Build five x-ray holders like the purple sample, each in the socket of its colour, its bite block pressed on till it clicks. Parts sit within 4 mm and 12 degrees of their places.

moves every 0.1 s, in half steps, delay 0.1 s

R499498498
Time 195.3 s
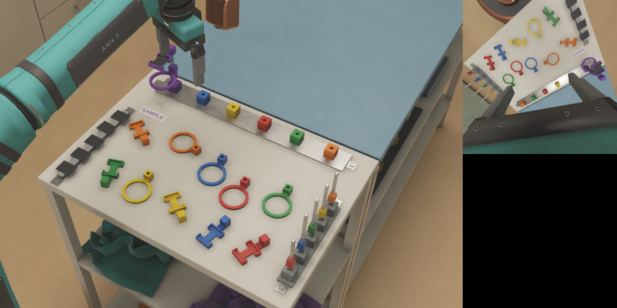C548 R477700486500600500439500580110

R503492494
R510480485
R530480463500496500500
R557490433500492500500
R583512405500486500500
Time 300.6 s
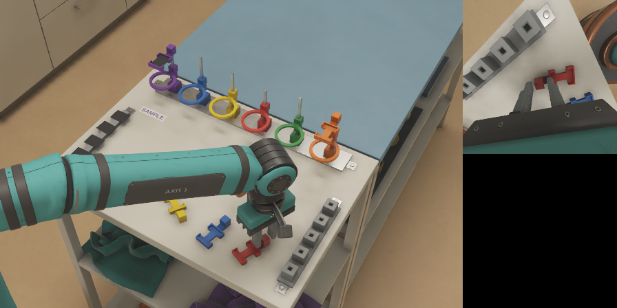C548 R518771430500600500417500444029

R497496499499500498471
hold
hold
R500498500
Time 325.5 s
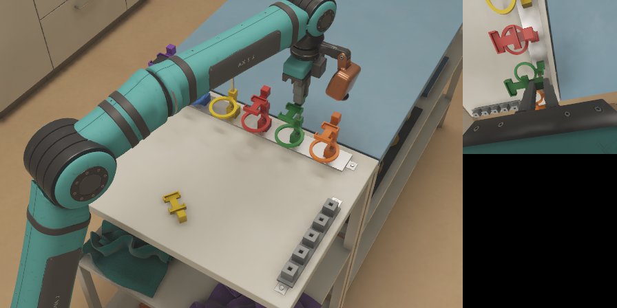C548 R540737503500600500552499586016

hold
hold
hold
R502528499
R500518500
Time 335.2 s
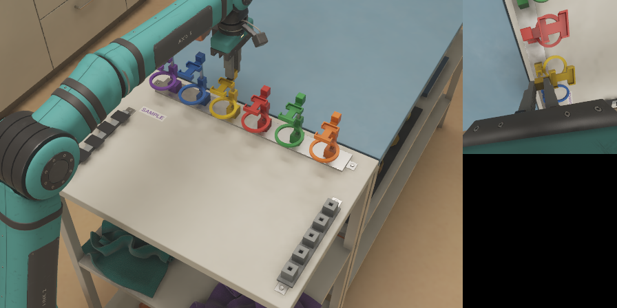C548 R502738526500600500448500415017

hold
hold
hold
R499496498
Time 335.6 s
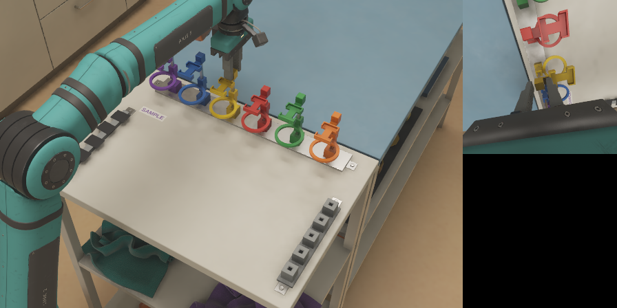C548 R502738526500600500448500415026

hold
R499496498
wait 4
R501480497
R501458497
R499420498
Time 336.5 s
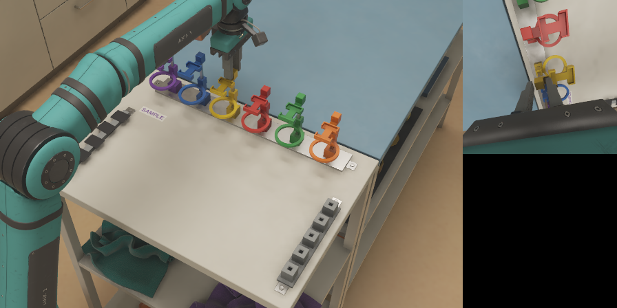C548 R502738526500600500448500415025

R496396497
R489398497
R477420494
R441458495
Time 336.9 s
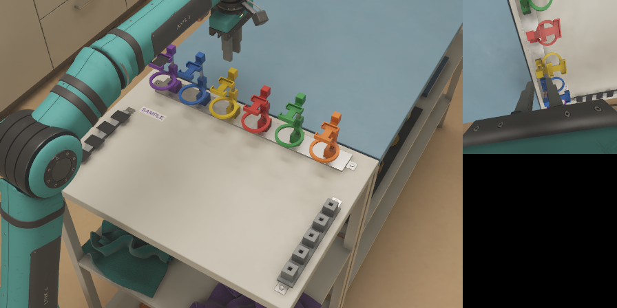C548 R501723526500600500448500415025

R401490494500500500513
R365518493
R350536492
R344546493
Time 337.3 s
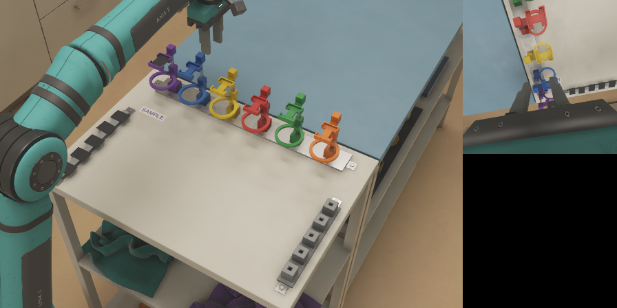C548 R487719526500600500448500415038

R344552493
R349562493
R354572490
R364588491
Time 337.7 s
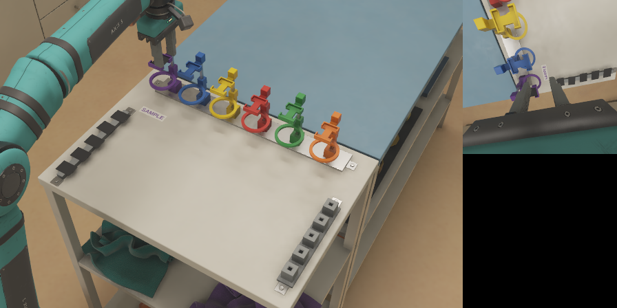C548 R460728525501600500448500415038

R376602494
R400612495
R423614496
R450608495
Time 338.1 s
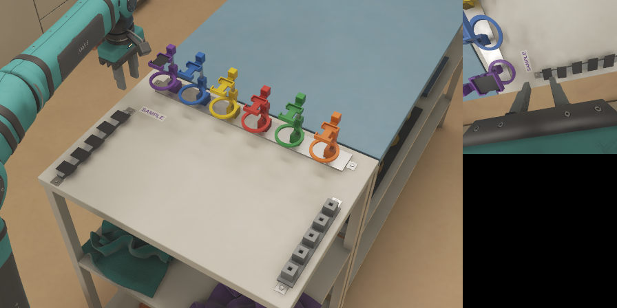C548 R438746524501600500448500415038

R471598497
R487580498
R496560497
R500534496
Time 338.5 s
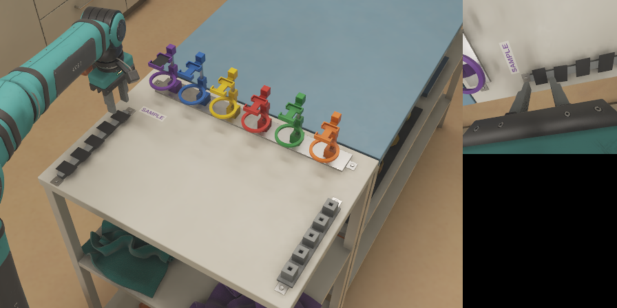C548 R431764524500600500448500415038

hold
hold
hold
hold
hold
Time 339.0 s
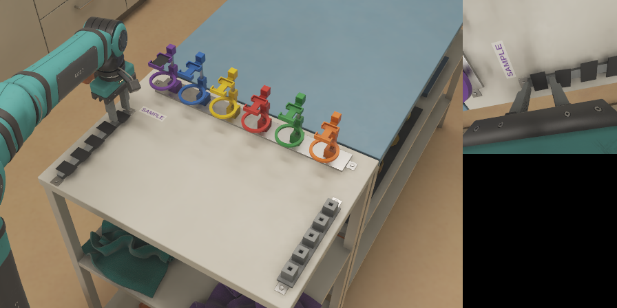C548 R431768524500600500448500415038

R499504498
R499510498500502500500
R497516499
R497514499
R499510498
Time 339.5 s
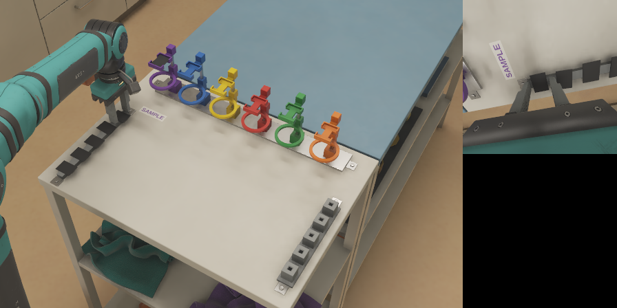C548 R431771524500600500447500415038

hold
hold
R501500497500500500490
hold
hold
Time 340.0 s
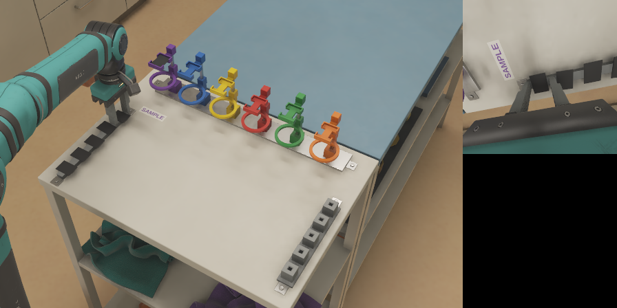C548 R431771524500600500447500415037

hold
hold
R499500498500500500497
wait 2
R501484497
R501462497
R501418497
R501384497
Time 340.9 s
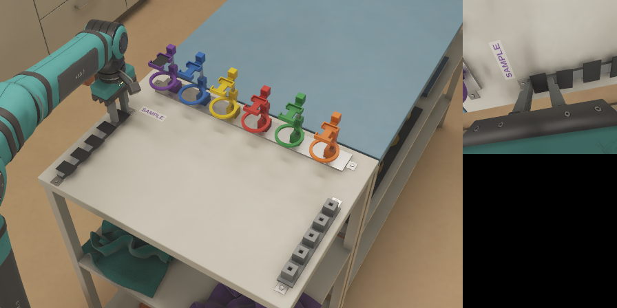C548 R431769524500600500447500415030

R507364496500504500500
R520364494499514498500
R552374490495544498500
R585386486489576497500
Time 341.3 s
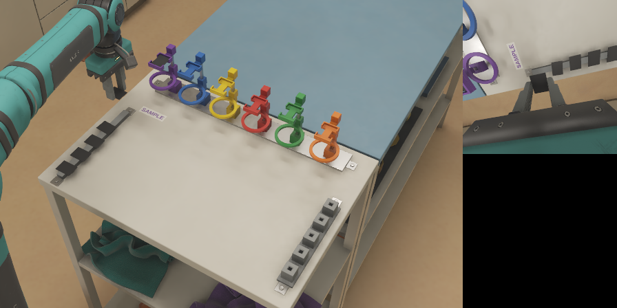C548 R432749524500600500445500417030

R621410480486600499500
R643436478484608500500
R655466476483610502500
R657486475484610504500
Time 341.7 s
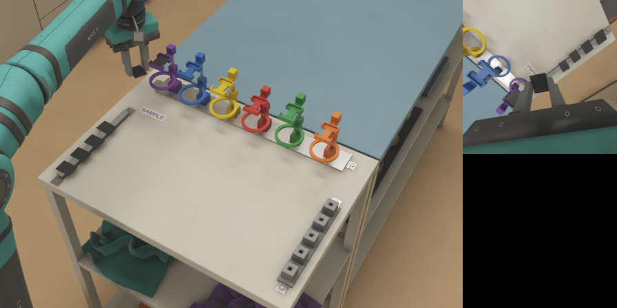C548 R450732521499600493411496454030

R658502477486608508500
R653508477489604508500
R642516481490594507500
R622522482492580506500
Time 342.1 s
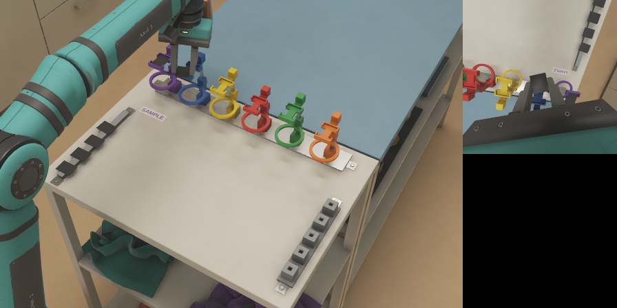C548 R477731518488599489402490518030

R585528489496552505500
R552528490496526502500
R520518496
R507508496499502498500
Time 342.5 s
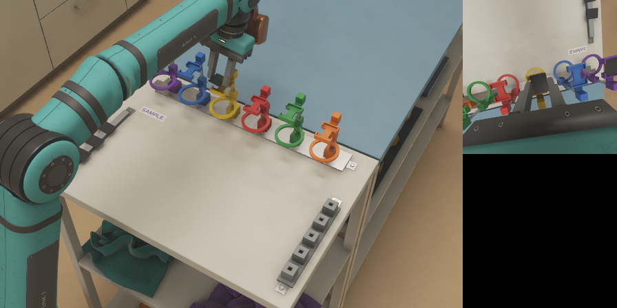C548 R494735516480598491416488553030

hold
hold
hold
R499500498502500499500
R500506500505500497500
